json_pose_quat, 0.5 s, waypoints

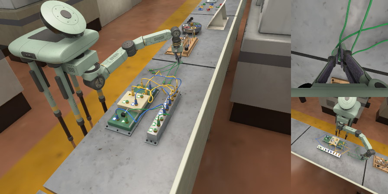R 649 553 79, 11 5 -99, -98 -18 -12, 4. Base. Camera 1083 -825 893, -39 67 -63, 90 43 -9
{"arm": {"position": [0.649, 0.553, 0.079], "rotation": [0.055, -0.768, 0.637, -0.026], "gripper": 0.004}, "base": [0.000, 0.000, 0.000]}

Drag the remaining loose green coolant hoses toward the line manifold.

{"arm": {"position": [0.679, 0.493, 0.266], "rotation": [0.316, -0.725, 0.610, -0.041], "gripper": 0.000}}
